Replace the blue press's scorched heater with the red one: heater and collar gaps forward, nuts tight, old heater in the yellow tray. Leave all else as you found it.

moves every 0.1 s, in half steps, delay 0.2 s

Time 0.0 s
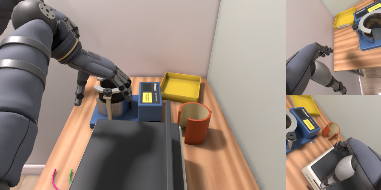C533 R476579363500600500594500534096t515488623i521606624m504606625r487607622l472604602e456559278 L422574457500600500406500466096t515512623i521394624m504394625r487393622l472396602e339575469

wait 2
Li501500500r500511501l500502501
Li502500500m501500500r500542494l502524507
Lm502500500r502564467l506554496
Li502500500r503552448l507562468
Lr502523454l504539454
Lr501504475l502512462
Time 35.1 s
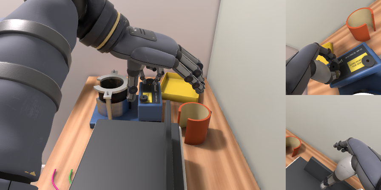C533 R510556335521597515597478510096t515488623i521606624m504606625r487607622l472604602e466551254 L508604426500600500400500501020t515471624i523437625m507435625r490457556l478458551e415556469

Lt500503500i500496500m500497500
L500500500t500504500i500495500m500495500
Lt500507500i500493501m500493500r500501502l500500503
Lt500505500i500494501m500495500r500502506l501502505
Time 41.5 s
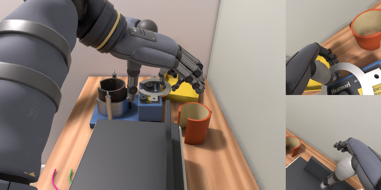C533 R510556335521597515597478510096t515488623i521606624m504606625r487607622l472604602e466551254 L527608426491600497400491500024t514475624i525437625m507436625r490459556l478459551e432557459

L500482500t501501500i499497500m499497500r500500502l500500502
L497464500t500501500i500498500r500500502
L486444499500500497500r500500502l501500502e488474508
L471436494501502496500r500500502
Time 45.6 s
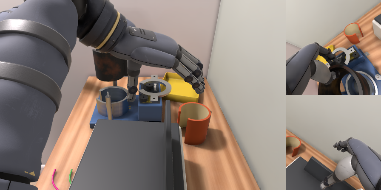C533 R510556335521597515597478510096t515488623i521606624m504606625r487607622l472604602e466551254 L487573420500600499400500502019t515470624i524437626m506436625r490458556l478458551e405549472

L545486534500488500500
L565490551500482500500
L579492562500478500500
L585496567500476500500
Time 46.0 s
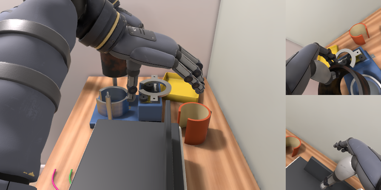C533 R510556335521597515597477510096t515488623i521606624m504606625r487607622l472604602e466551254 L494571425500600499400500495019t515470624i524437626m506436625r490458556l478458551e407548471

L586498565500476500500e546488478
L586498565501476498500e549488475
L585496567501476498500e553486471
L585502567500476500500e554490466
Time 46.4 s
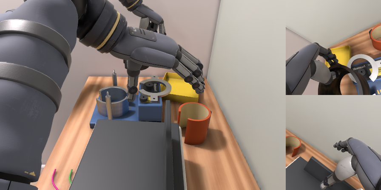C533 R510556335521597514597477510096t515488623i521606624m504606625r487607622l472604602e466551254 L512570439500600499402500478019t515470624i524437626m506436625r490458556l478458551e416546468

L586508565500476497500e557494462
L584520564501476498500e564496454
L580536560501476498500
L572554554500476500500
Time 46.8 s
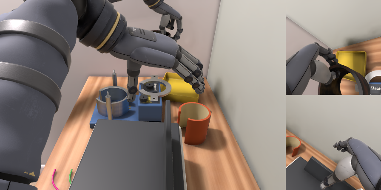C533 R510556335521597514597477510096t515488623i521606624m504606625r487607622l472604602e466551254 L530572453500600498408500462019t515470624i524437626m506436625r490458556l478458551e428544460

L557578544500476500500
L543590533500476497500
L528596523500476497500
L515592513501478498500
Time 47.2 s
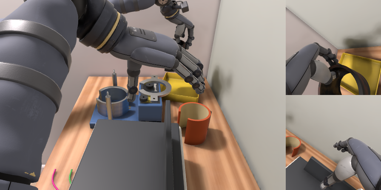C533 R510556335521597515597477510096t515488623i521606624m504606625r487607622l472604602e466551254 L543585464500600498416499447019t515470624i524437626m506436625r490458556l478458551e442547450

L506570505500484500500
L502544501500490500500
L501518498
hold
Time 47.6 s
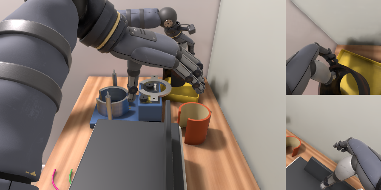C533 R510556335521597515597478510096t515488623i521606624m504606625r487607622l472604602e466551254 L547603467501600497424499435019t515470624i524437626m506436625r490458556l478458551e447556445

hold
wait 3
L497498500
hold
hold
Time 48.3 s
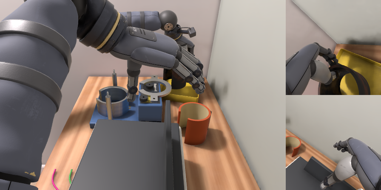C533 R510556335521597515597478510096t515488623i521606624m504606625r487607622l472604602e466551254 L547603467501600498424499435019t515470624i524437626m506436625r490458556l478458551e447556445

hold
L502512494
L502528491497500500500
L501540493e501510498
L501542498
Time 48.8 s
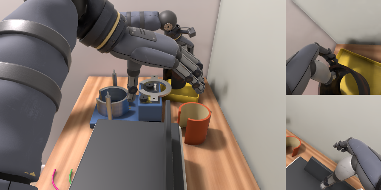C533 R510556335521597515597478510096t515488623i521606624m504606625r487607622l472604602e466551254 L547604467501600498424500435019t515470624i524437626m506436625r490458556l478458551e447557445

L500534500
L498526499t503479493i498512496m500509496r500499500
Lt501493498i499504499m500503499
L500502500t500501500i500499500m500499500r500501500
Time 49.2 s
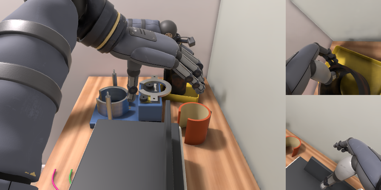C533 R510556335521597515597478510096t515488623i521606624m504606625r487607622l472604602e466552254 L547613465501600497424499435019t515470624i524437626m506436625r490458556l478458551e447560444

Lt500502500i500498500m500498500r500501500
Lt500502500i500497500m500496500
Lt500503500i500496500m500496500
Lt500507500i500493500m500494500r500500503l500502504
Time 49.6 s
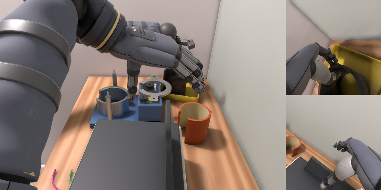C533 R510556335521597515597477510096t515488623i521606624m504606625r487607622l472604602e466551254 L547614465501600497424499435023t515473624i524435626m506435625r490458556l478458551e447560444

Lt500505500r500501503l500501503
Lr500501507l501502506
Ll500500503
Ll500500503
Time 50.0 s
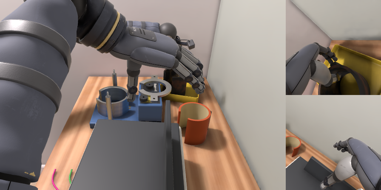C533 R510556335521597515597478510096t515488623i521606624m504606625r487607622l472604602e466552254 L547614465501600496424499435035t515478624i524429626m506429625r490459558l478459553e447560444

Lr500500502l500500502
Lr500500503l501501503
hold
hold
L500486500t500502500i500498499m500498500
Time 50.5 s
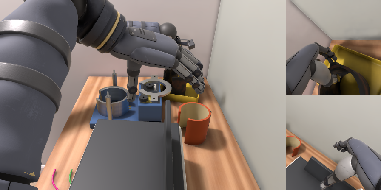C533 R510556335521597515597478510096t515488623i521606624m504606625r487607622l472604602e466552254 L547614465501600497424499435036t515479624i524427626m506428625r491460565l478460558e447560444

L500470500
L500446500i500499500
L498430496
L498428480502502501500
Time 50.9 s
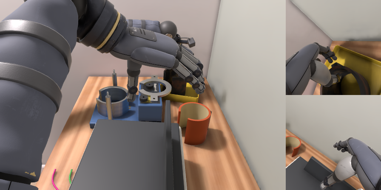C533 R510556335521597515597478510096t515488623i521606624m504606625r487607622l472604602e466552254 L547612465501600496424499435039t515480624i524426625m506427625r491459566l479461560e447559444

L499440458502506501500
L499456429501508498500
L500470409501508498500e499476502
L499482398502508501500e508482491
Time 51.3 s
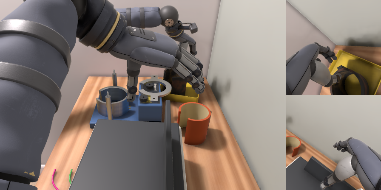C533 R510556335521597515597478510096t515488623i521606624m504606625r487607622l472604602e466552254 L547598461501600497423499436040t515481624i524426625m506426625r491459566l479461560e447553445

L500490393502508501500e510488485
L500496393500510500500
L500498396500510500500
L498500395502508501500
